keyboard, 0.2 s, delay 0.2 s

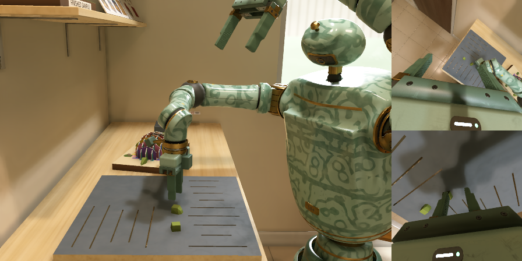R -50 428 935, 0 100 1, 32 -1 95, 37. L 81 17 751, -48 85 -23, -43 0 90, 110. Base. Camera 490, 0 26 97, 100 -2 0

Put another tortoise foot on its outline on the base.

R> f1 s5
